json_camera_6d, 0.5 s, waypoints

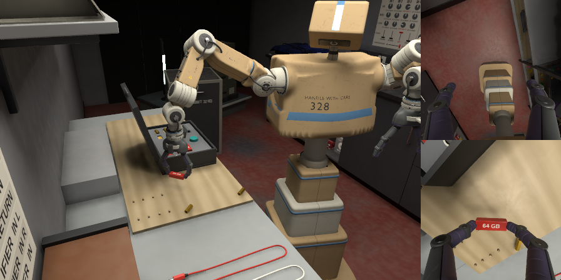R -124 122 1105, 0 90 44, 94 16 -31, 52, tips 0 -34 146, 0 35 146. L 591 37 944, 1 89 45, -99 6 -10, 126, tips 0 75 146, 0 -74 147. Base. Camera 686, -1 -90 -45
{"right": {"position": [-0.124, 0.122, 1.105], "rotation": [0.347, -0.416, 0.841, 0.938, 0.156, -0.309], "gripper": 0.052, "thumb": [0.000, -0.034, 0.146], "index": [0.000, 0.035, 0.146]}, "left": {"position": [0.591, 0.037, 0.944], "rotation": [0.119, 0.444, -0.888, -0.993, 0.061, -0.103], "gripper": 0.126, "thumb": [0.000, 0.075, 0.146], "index": [0.000, -0.074, 0.147]}, "base": [0.000, 0.000, 0.000]}

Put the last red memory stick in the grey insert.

{"right": {"position": [-0.159, 0.032, 1.194], "rotation": [0.789, -0.281, 0.547, 0.615, 0.361, -0.701], "gripper": 0.037, "thumb": [0.000, -0.019, 0.143], "index": [0.000, 0.015, 0.142]}, "left": {"position": [0.591, 0.037, 0.944], "rotation": [0.119, 0.443, -0.889, -0.993, 0.062, -0.102], "gripper": 0.126, "thumb": [0.000, 0.075, 0.146], "index": [0.000, -0.074, 0.147]}, "base": [0.000, 0.000, 0.001]}
